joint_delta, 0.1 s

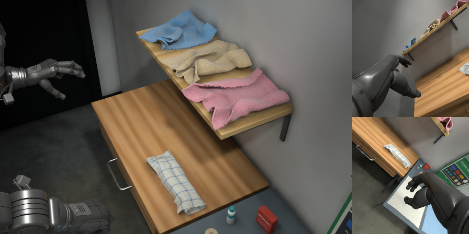R joints 18 146 -29 126 -23 19 152, 383 -395 969, 0 0 -100, 98 18 0, 20, tips 15 29 124, 24 64 125, 6 65 125, -10 40 66, -21 39 60. L joints 107 46 -93 144 16 -93 94, 481 108 1016, 69 -6 -72, -72 6 -69, 85, tips 15 3 125, 24 -96 126, 7 -97 125, -10 -40 66, -21 -39 60. Torso joints 190. Base. Camera 348 -911 1771, 32 66 -68, 89 -45 -1

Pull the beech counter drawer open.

R501490498499497495494500t500501500i500500500m500500500r500499499l500500500 L500500500500500500500501t500500500i500500500m500500500r500500499l500500499 B500500500
